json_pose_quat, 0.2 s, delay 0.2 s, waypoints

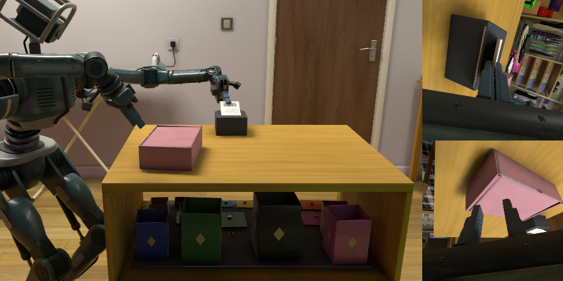R 544 -110 154, 25 49 -84, -91 41 -3, 31. L 561 476 104, 63 -65 -42, 21 -37 90, 0. Base. Camera 1315 -1122 483, -44 85 -29, 89 46 0
{"right": {"position": [0.544, -0.110, 0.154], "rotation": [0.247, -0.524, 0.802, 0.143], "gripper": 0.031}, "left": {"position": [0.561, 0.476, 0.104], "rotation": [0.489, 0.796, 0.274, 0.227], "gripper": 0.000}, "base": [0.000, 0.000, 0.000]}

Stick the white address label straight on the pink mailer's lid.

{"right": {"position": [0.544, -0.111, 0.155], "rotation": [0.244, -0.527, 0.802, 0.140]}, "left": {"position": [0.557, 0.438, 0.161], "rotation": [0.469, 0.778, 0.329, 0.260], "gripper": 0.001}}
